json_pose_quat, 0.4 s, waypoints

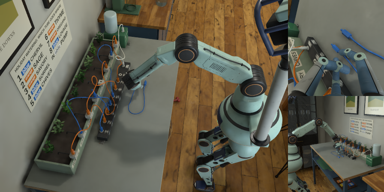R 576 -115 863, 5 -65 -76, -9 75 -65, 24, tips 0 26 109, 15 9 147, -15 8 147. Base. Camera 330 960 2072, 11 -63 -77, -98 -18 1
{"arm": {"position": [0.576, -0.115, 0.863], "rotation": [0.010, -0.052, 0.936, -0.348], "gripper": 0.024, "thumb": [0.000, 0.026, 0.109], "index": [0.015, 0.009, 0.147], "middle": [-0.015, 0.008, 0.147]}, "base": [0.000, 0.000, 0.000]}

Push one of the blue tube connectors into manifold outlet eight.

{"arm": {"position": [0.578, -0.140, 0.843], "rotation": [0.007, -0.043, 0.935, -0.352]}}
